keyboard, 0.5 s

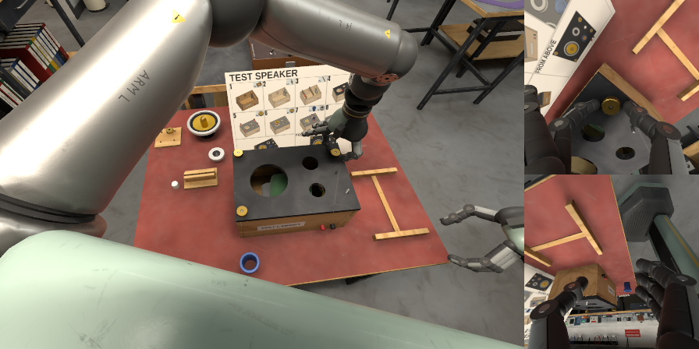R 428 510 147, -57 82 7, -12 0 -99, 70, tips 0 -45 145, 23 44 147, 0 43 147, -23 43 147. L 207 511 395, -1 100 1, 68 1 -74, 34, tips 0 26 145, 23 -101 131, 0 -25 147, -23 -101 130. Base. Camera 1473, 0 85 53, 100 0 0

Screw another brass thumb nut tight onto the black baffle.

L> i1 q57 index 0 -1 -1
